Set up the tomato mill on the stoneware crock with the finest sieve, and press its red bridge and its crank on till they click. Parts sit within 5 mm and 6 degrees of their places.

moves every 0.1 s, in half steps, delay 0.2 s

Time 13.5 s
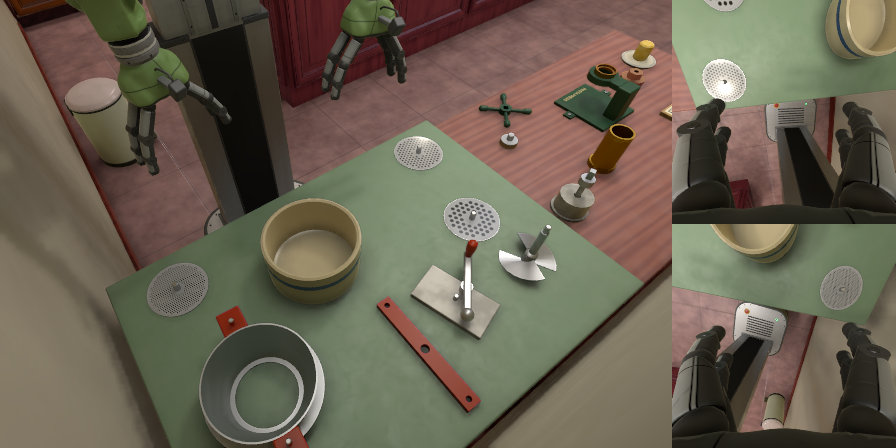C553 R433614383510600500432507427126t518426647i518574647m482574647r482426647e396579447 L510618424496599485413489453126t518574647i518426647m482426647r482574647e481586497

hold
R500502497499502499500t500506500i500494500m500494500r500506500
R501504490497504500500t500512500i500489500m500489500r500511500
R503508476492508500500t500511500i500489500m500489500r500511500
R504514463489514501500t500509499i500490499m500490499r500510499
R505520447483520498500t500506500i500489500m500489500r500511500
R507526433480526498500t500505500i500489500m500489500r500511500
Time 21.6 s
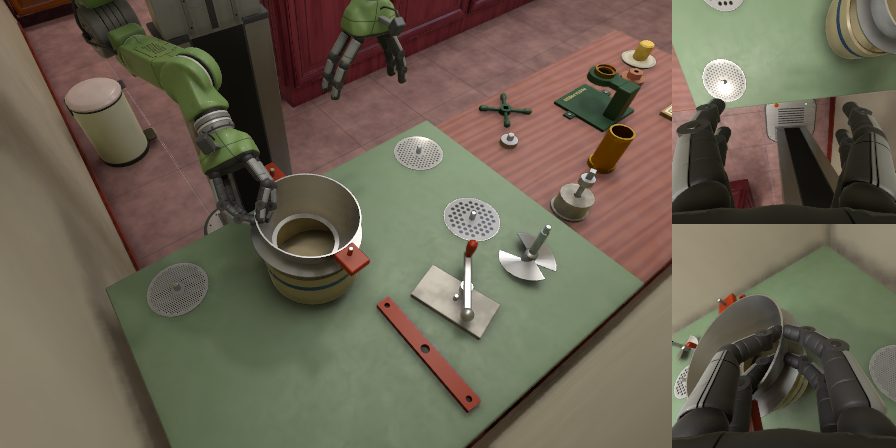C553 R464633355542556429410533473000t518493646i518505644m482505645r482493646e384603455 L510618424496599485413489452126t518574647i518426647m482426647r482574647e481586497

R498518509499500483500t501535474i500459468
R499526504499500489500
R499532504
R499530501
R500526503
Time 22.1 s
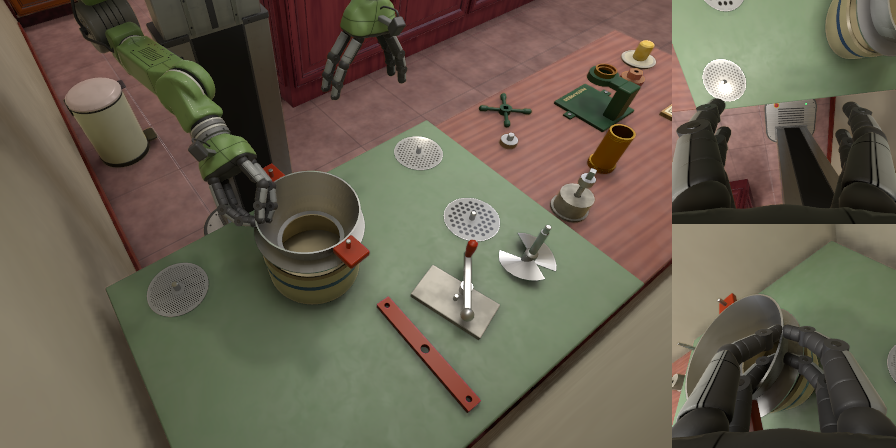C553 R463637356549550428415545473000t518493646i518505645m482505645r482493646e382603459 L510618424496599485413489452126t518574647i518426647m482426647r482574647e481586497

R500518503
R500510503
R499506501
hold
hold
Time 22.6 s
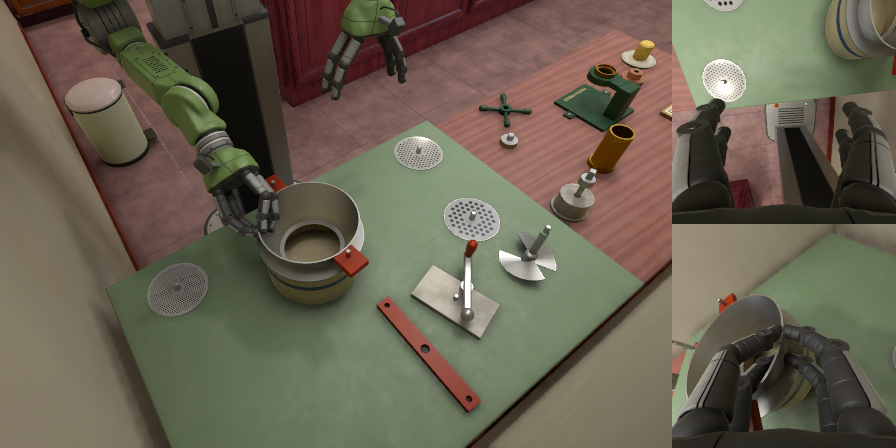C553 R463643356549549428415545473000t519493646i518505645m482505645r482493646e382604459 L510618424496599485413489452126t518574647i518426647m482426647r482574647e481586497

hold
R500498503500500500500t500520489i500477487m500475485r500526484
Rt500501500i500499500m500499500r500501500
Rt500499500i500501500m500501500r500499500
Rt500499500i500501500r500499500
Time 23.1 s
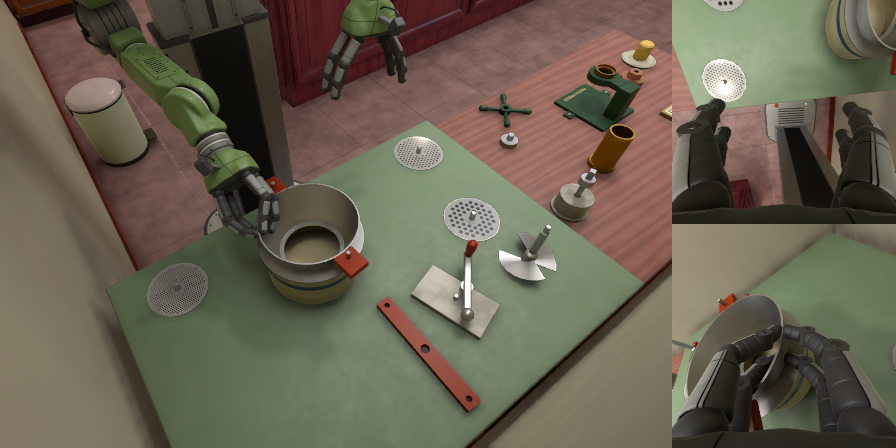C553 R463644356549550428415544473000t518493646i518506645m482506645r482493646e382604458 L510618424496599485413489452126t518574647i518426647m482426647r482574647e481586497

Rt500499499i500501499m500501499r500499499
Rt500498499i500502499m500501499r500498499
Rt500495499i500506500m500506500r500495499
Rt500495500i500506501m500507501r500495500
Rt500497501m500507502
Rm500507503
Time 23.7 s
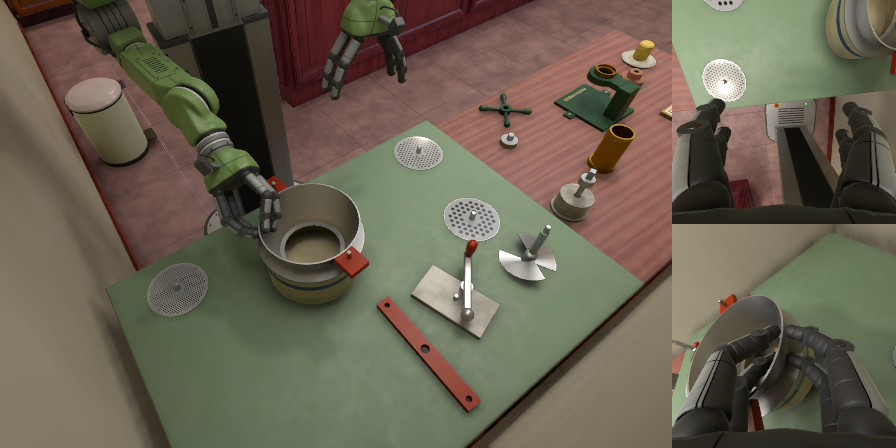C553 R463643356549549428415545473005t518488646i518510645m482509645r482489646e382604458 L510618424496599485413489452126t518574647i518426647m482426647r482574647e481586497

R497498500i500502501m500507503
R494490500m500507503
R489472498m500507502
R483448495m500503501
R481440497m500498499
